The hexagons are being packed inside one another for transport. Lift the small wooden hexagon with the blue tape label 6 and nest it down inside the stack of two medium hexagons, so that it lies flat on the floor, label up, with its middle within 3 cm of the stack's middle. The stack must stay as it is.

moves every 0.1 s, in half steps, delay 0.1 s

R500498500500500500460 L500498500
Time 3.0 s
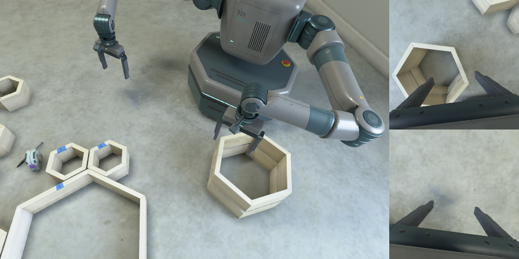C555 R417710477500600500411500545128e427610555 L555684361500600500410500545128e638627350

R501498487500502500460 L511496496500498500500
R500500465500502500460 L527492488500496500500
R500500432500506500468 L550486477500492500500
R501502402500508500500 L568478465500488500500
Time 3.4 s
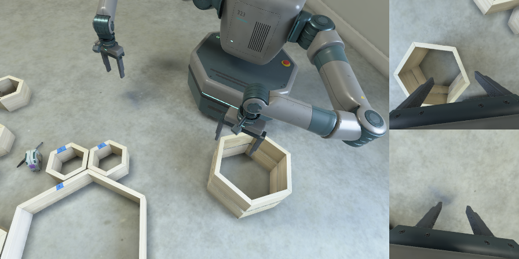C555 R417710473500600500411500546055e426616553 L558683360500600500410500543128e642626350

R500500379499512502500 L585472457500484500500
R502498365499514502500 L597468451500478500500
R503494358499516502500 L605466448500474500500
R502492356500518500500 L609464448500470500500
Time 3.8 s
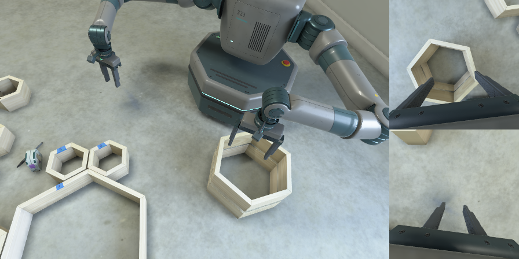C555 R417711453500600500415500552056e423641537 L573679352500600500406500533128e656624352

R502492354500520500500 L610464446500470500500
R502492354501522503500 L610464446500468500500
R502494354501522503500 L610464446500466500500
R502494356499522502500 L610464446500466500500
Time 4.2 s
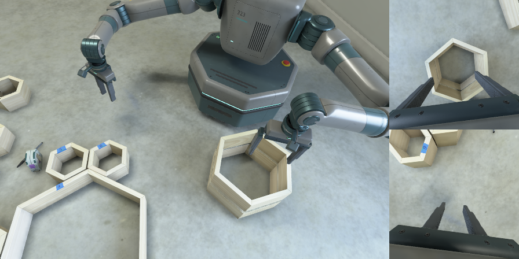C555 R417710429501600500421500562056e424655512 L590673344500600500401500516128e672621357

R500496355499520502500 L610466446500466500500
R500500355499520502500 L610468446500466500500e575480538
R500504355499520502500 L610470446498468499500e570480538
R502510356499520502500 L610472446498470499500
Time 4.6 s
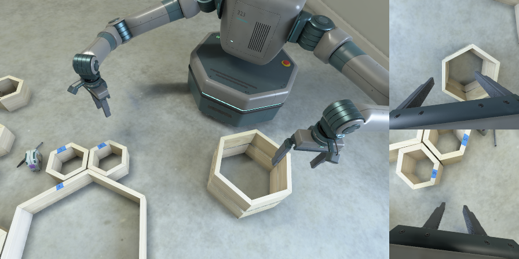C555 R417710406501600501429500570056e429659487 L608668335499600501400499497128e686618364

R501518358499518502500 L610476446498472499500
R500528359498516504500 L610478446500474500500
R499538377498514504500 L601484451501478498500
R499548401498510504500 L586488460501484498500
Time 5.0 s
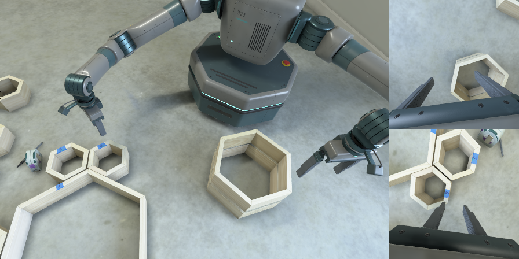C555 R417714383501600501436500577056e437658464 L625665326499600501402499482128e695617370

R497544433497508503500 L562494471499490497500
R498532462 L539496482498494499500
R497518483 L519496491
hold
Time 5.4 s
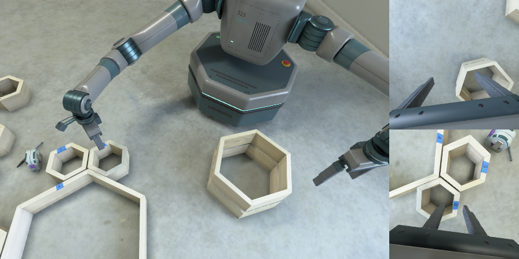C555 R417719374500600500439500579056e442658455 L633664322500600500403500478128e698617373

hold
hold
R499498502500500500500
R500498500
hold
